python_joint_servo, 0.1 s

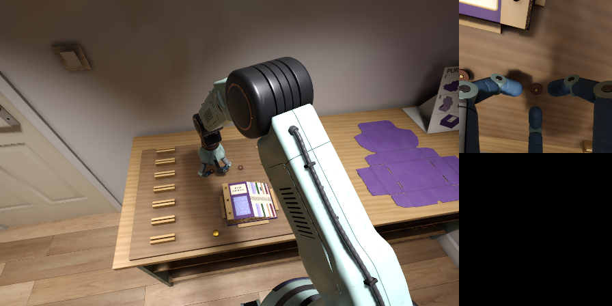R joints -20 49 89 -2 39 -52, 520 192 63, -1 0 -100, 29 96 0, 35, tips 0 -26 132, 22 12 133, -22 13 132. Torso joints 319. Base. Head -9 52. Camera 43 199 765, 61 -9 -78, -15 -99 0
arm.servo_j([-0.346, 0.853, 1.557, -0.036, 0.673, -0.899])
arm.gripper.move(0.035)
arm.move_thumb(0.000, -0.026, 0.132)
arm.move_index(0.022, 0.012, 0.133)
arm.move_middle(-0.022, 0.013, 0.132)
torso.move(0.319)
base.move(0.000, 0.000, 0.000)
head.move(-0.149, 0.900)

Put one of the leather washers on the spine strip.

arm.servo_j([-0.344, 0.917, 1.490, -0.042, 0.666, -0.851])
